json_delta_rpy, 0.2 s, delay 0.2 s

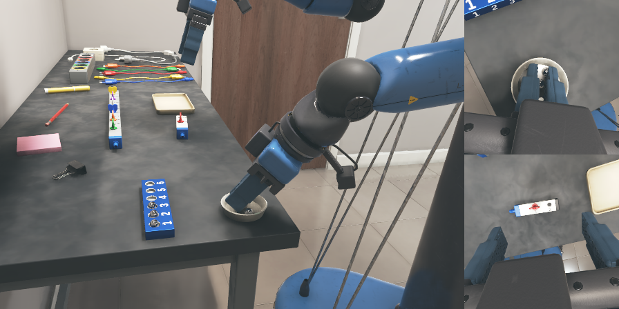R 485 -214 915, 27 2 -96, 7 -100 0, 94. L 403 139 764, 50 -28 -82, -42 -90 5, 11. Camera 478 622 1049, -11 -91 -40, -99 10 6

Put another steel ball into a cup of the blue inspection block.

{"left": {"position": {"x": 0.0, "y": 1.0, "z": 5.8}, "grip": 0.09}}
